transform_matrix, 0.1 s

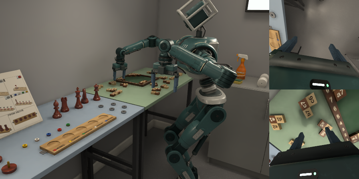R 569 -228 871, 7 -9 -99, -76 -66 0, 73. L 266 439 1013, 0 1 -100, -86 50 0, 110. Base. Camera 353 1590 1373, 5 -95 -31, -100 -6 2
right matrix: 0.652 -0.755 0.073 0.569 -0.750 -0.656 -0.086 -0.228 0.113 0.001 -0.994 0.871; gripper: 0.073
left matrix: -0.503 -0.864 -0.001 0.266 -0.864 0.503 0.008 0.439 -0.006 0.004 -1.000 1.013; gripper: 0.110
base: 0.000 0.000 0.000

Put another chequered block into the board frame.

right matrix: 0.811 -0.583 0.044 0.583 -0.582 -0.812 -0.036 -0.171 0.057 0.004 -0.998 0.869
left matrix: -0.503 -0.864 -0.001 0.266 -0.864 0.503 0.007 0.439 -0.006 0.004 -1.000 1.013
